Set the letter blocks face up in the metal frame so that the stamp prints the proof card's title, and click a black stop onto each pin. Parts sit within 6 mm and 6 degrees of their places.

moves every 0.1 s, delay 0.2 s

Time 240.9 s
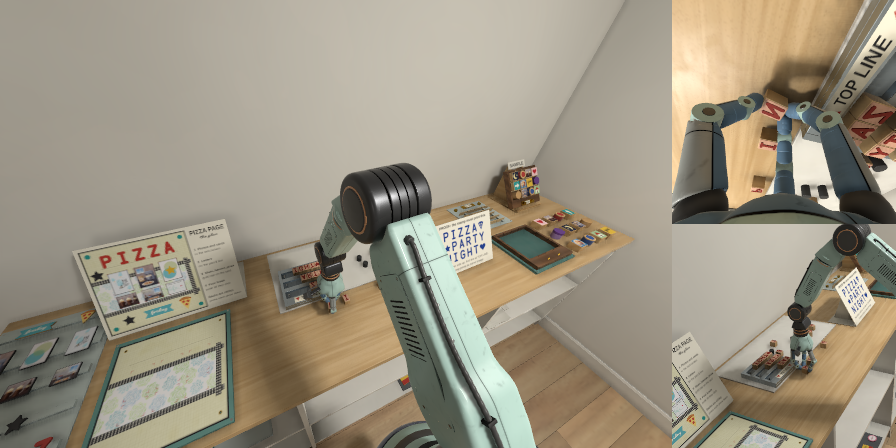C539 R497681366500600500485500599020t500466646i508506647m492506647e518548320

R500484500
R500477500
R499474501
R492479506500499500500
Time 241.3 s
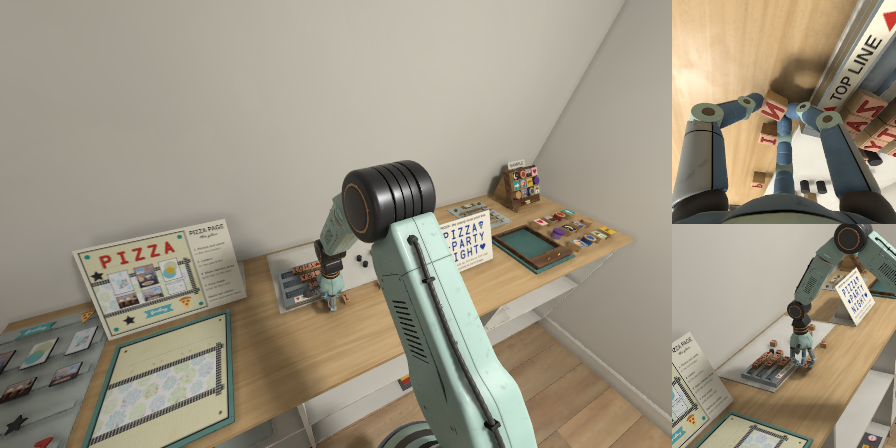C539 R497676366500600500485500599019t500466646i507505647m492505646e519544317

R484486512500497500500
R473492521499496500500
R465495528499495500500
R459498532500495500500
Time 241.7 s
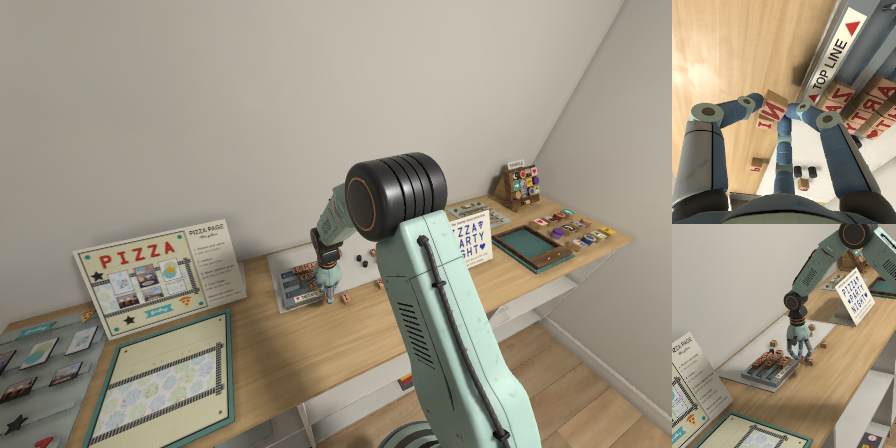C539 R492668370500600500482500598019t500466646i507505647m492505646e517544317

R456500534501494500500
R455501535501494500500
R456501534500494501500
R460501531500494501500
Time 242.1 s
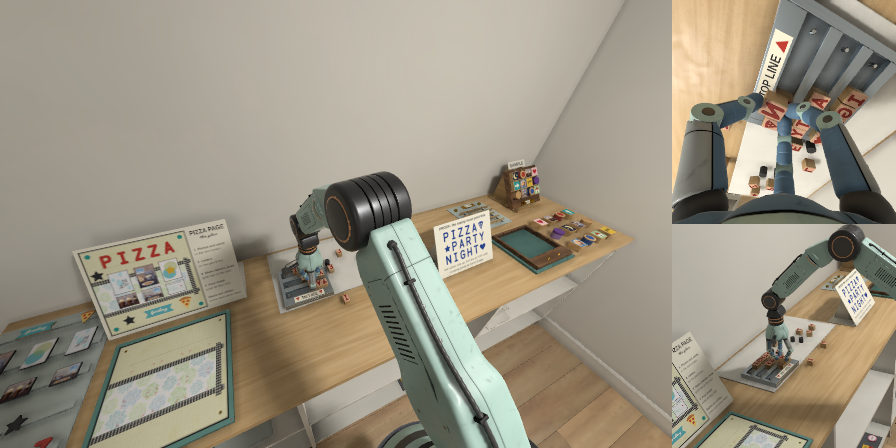C539 R475667385501600500474500597019t500466646i507505647m492505646e508558323

R465502527501495501500
R474502521501497501500
R484502513501498501500
R492501507
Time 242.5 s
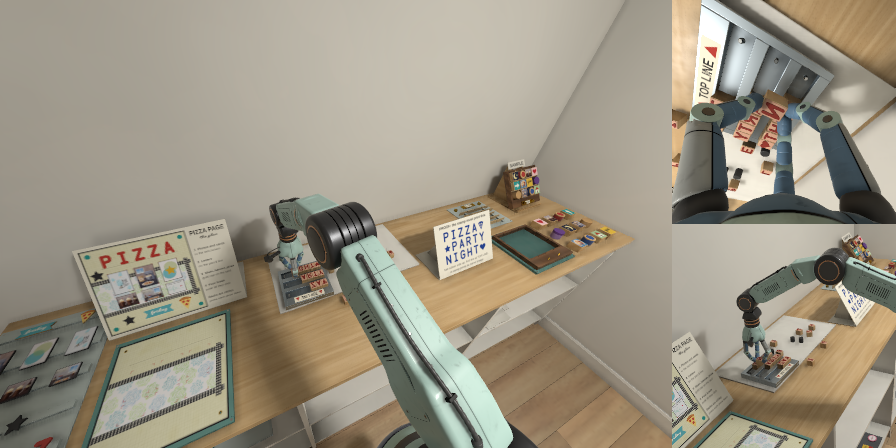C539 R458668397500600499467501594019t500466646i507505647m492505646e501576329

R497500503
hold
hold
hold
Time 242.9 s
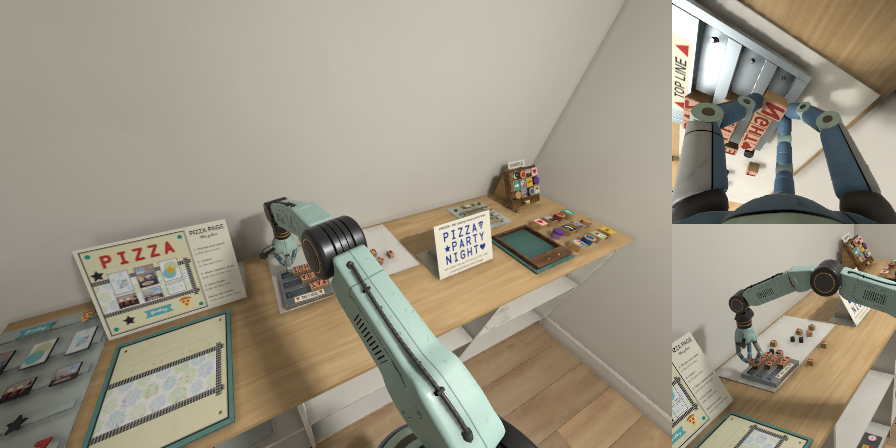C539 R455668400500600500465500594019t500466646i507505647m492505646e500579330

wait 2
R500501500500500501500
R501503500499499504500
R501504500499499504500
R501505500
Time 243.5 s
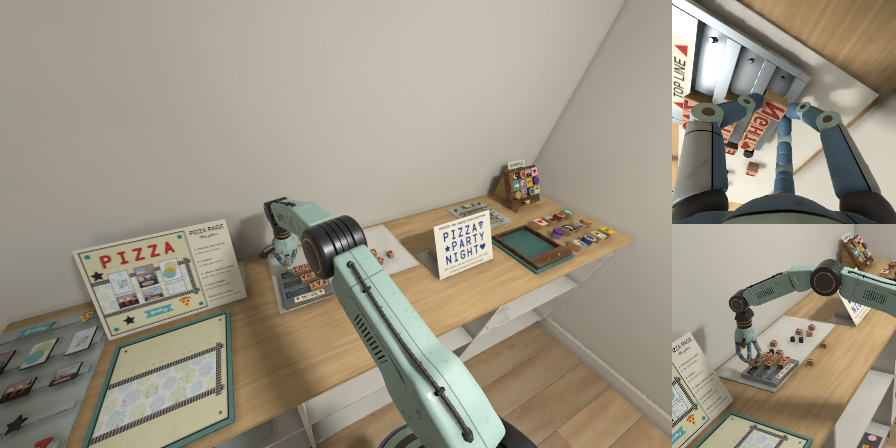C539 R455668400498600500465500594019t500466646i507505647m492505646e500578330

R500505500500500501500
R500505500
R500504500
R500505500
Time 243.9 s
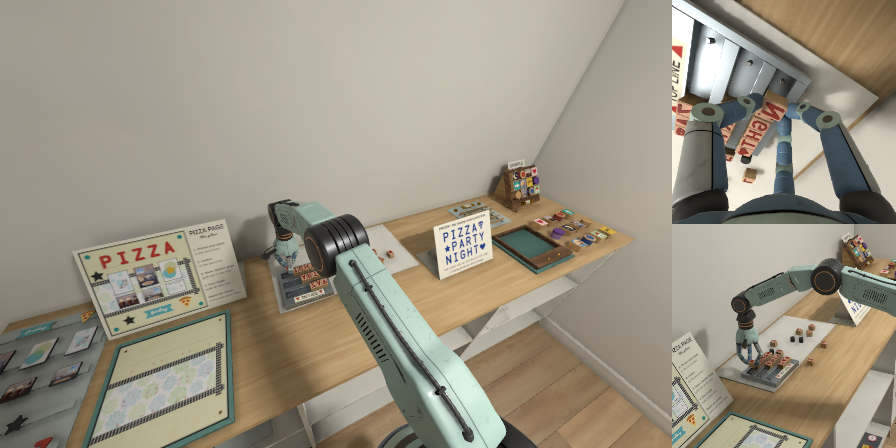C539 R455670400495600499465499594019t500466646i507505647m492505646e501579331

R500505500
R500505500
R500505500
R500504500
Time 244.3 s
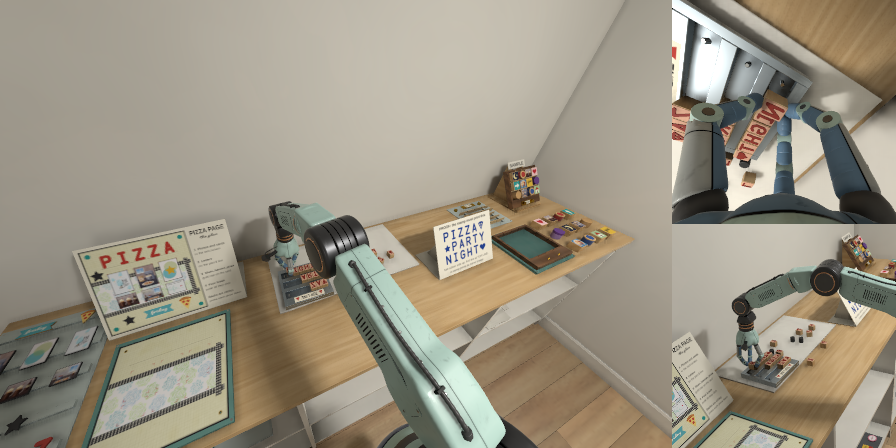C539 R455672400495600499465499594019t500466646i507505647m492505646e501580331

R501504500
R502505501
R502505501
hold
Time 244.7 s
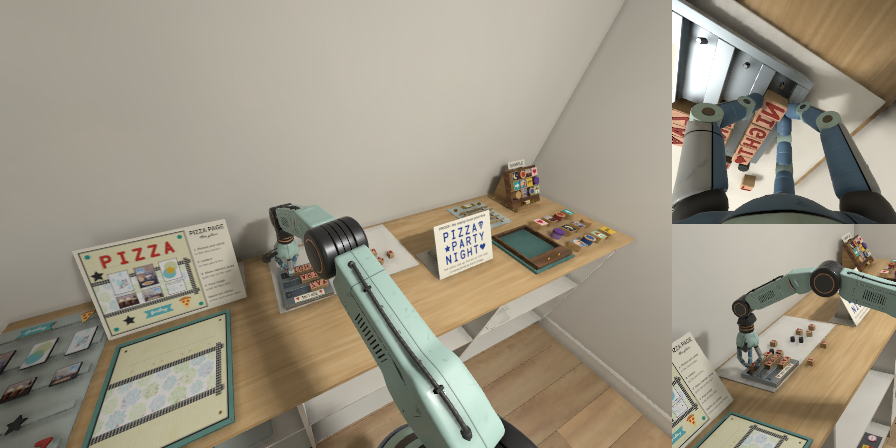C539 R456674400495600499465499594019t500466646i507505647m492505646e501581331

R500501500
hold
hold
hold
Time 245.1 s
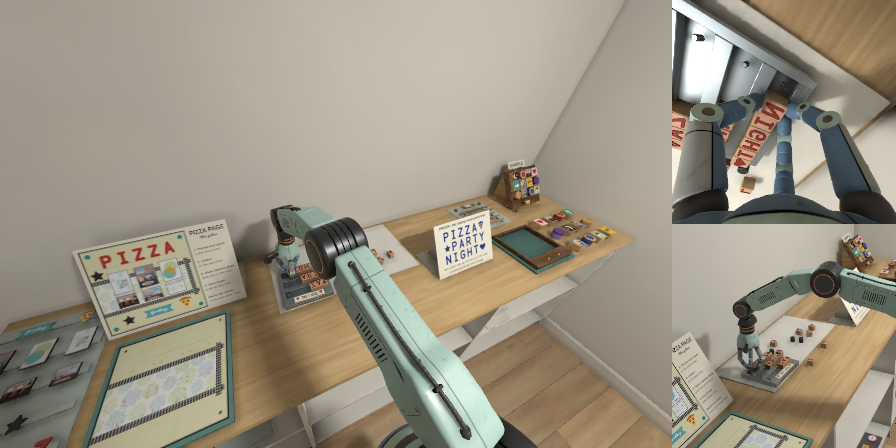C539 R456676400495600499465499594019t500466646i507505647m492505646e501581332

Rt500489500i505503500m495503500
Rt500482499i508505499m492505499
Rt500478498i509505499m492505499
Rt500495500i503502501m497502501
Rt500506501i499499501m501499502
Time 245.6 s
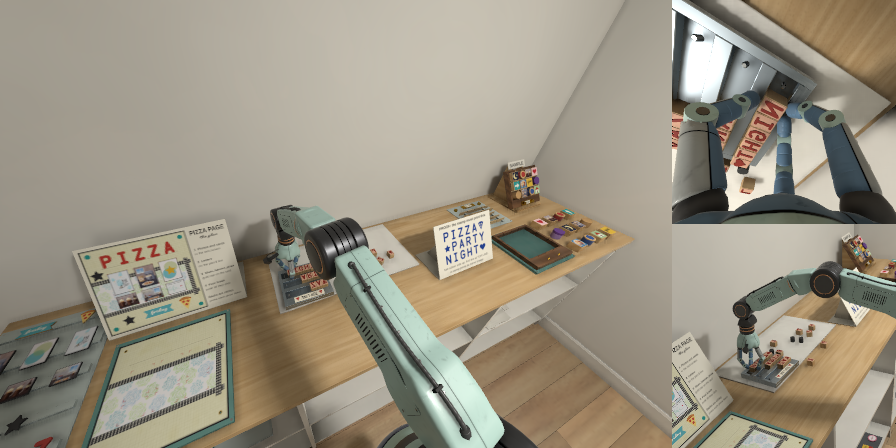C539 R456675400495600499465499594035t500453646i512508646m487508645e501581332

Rt500510502i497497501m503498502
Rt500506501m503498501
Rm502498500
hold
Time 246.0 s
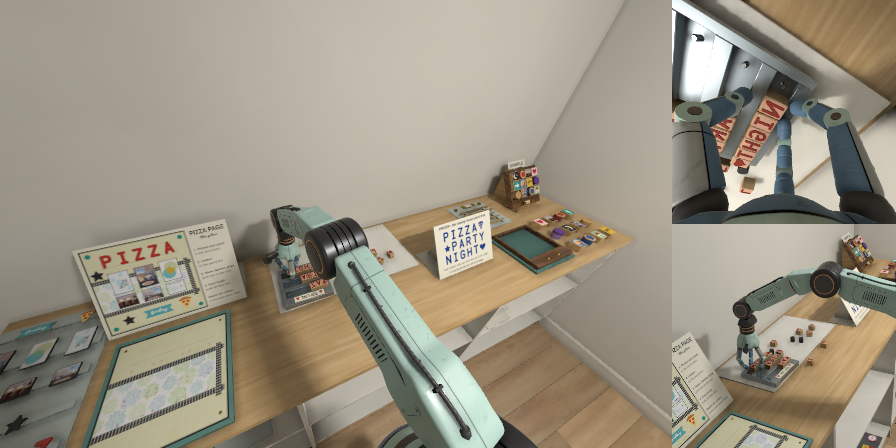C539 R456675400495600499465499594035t500455647i513508647m487508647e501581332

hold
R500494500
R502488500500502500500
R509488502499509500500
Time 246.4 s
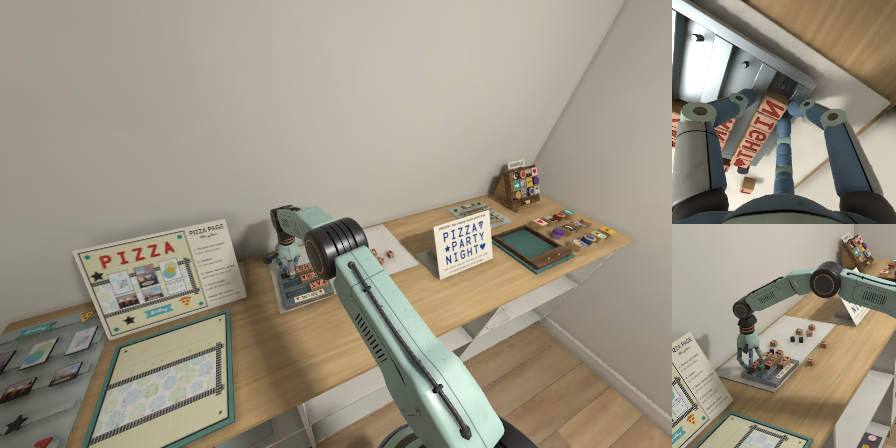C539 R456675400495600499465499594032t500456647i512507647m488507647e501581331

R518492505499517499500
R528495508499529499500
R537497510498539499500
R545498512498546499500
